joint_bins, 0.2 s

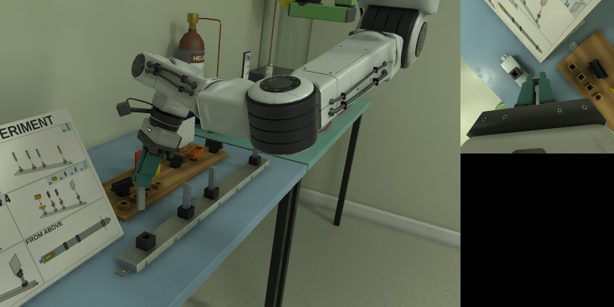R joints -84 76 94 110 -54 -89 95, 732 254 138, 19 30 -93, 85 -52 1, 13. Torso joints 469. Base. Camera 209 901 541, 41 -83 -37, -88 -47 8

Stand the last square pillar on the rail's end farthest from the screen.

125 127 126 126 128 116 108 8 128 128 128 128
